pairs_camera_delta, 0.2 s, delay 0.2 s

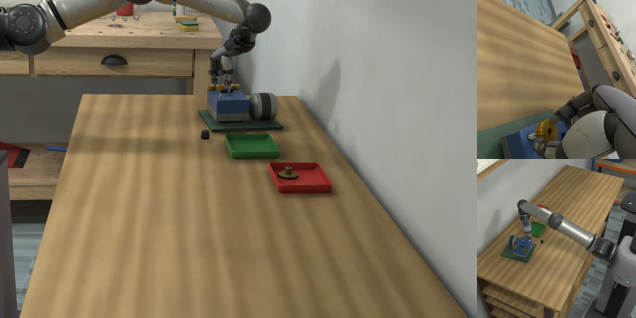R -43 -185 1786, -4 94 34, -71 -27 65, 11, tips 13 23 104, 13 56 105, 5 38 54, -8 36 47. Base. Camera 549, 4 -94 -34

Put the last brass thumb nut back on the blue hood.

position x=+0 y=+5 z=+1 rotation rx=+0.1 ry=-0.3 rz=+0.0 grip=-11 thumb thumb_x=+1 thumb_y=+6 thumb_z=-1 index index_x=+1 index_y=-6 index_z=-1 middle middle_x=+0 middle_y=+0 middle_z=+0 ring ring_x=+0 ring_y=+0 ring_z=+0 | base forward=+0 left=+0 turn_left=+0.0
